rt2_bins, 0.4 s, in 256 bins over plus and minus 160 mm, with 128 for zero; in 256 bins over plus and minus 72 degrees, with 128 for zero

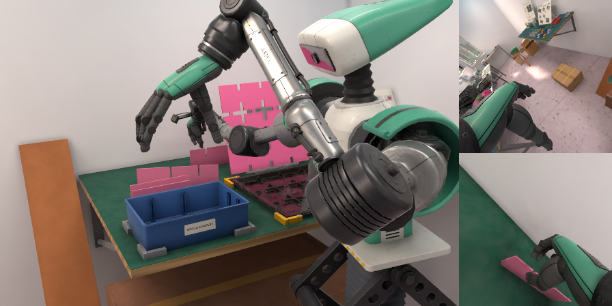R 279 -881 107, -23 -15 -96, 25 -96 9, 32, tips 15 23 124, 23 70 126, 6 70 125, -10 40 66, -21 39 60. L 429 171 403, 0 1 -100, -100 0 0, 96, tips 15 12 123, 21 -106 124, 4 -106 125, -13 -107 122, -28 -104 102. Base. Camera 486 895 592, -18 -94 -29, -98 19 -3

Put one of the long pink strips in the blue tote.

0 129 126 112 127 128 128 208 128 134 128 128 120 128 128 121 128 128 128 128 128 128 128 128 128 128 128 128 128 0 128 128 128 128 128 128 128 128 128 128 128 128 128 128 128 128 128 128
